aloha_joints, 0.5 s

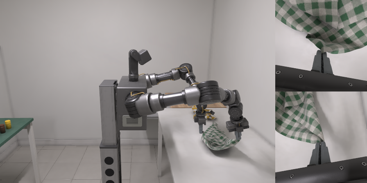R joints 110 22 -124 80 -48 15 -115, 679 -181 1010, 27 21 -94, 96 -6 27, 3. L joints 108 1 -122 95 -58 11 -1, 520 38 941, 7 0 -100, -8 -100 0, 2. Torso joints 749. Base. Camera 104 -1325 1609, -2 96 -26, 100 2 -1
[1.885, 0.012, -2.121, 1.663, -1.005, 0.196, -0.009, 0.02, 1.924, 0.383, -2.160, 1.399, -0.835, 0.258, -1.999, 0.02, 0.749, 0.000, 0.000, 0.000]

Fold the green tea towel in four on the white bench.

[2.083, 0.117, -2.120, 1.842, -0.991, 0.234, -0.289, 0.03, 2.070, 0.421, -2.140, 1.596, -0.917, 0.237, -1.857, 0.05, 0.750, 0.000, 0.000, 0.000]
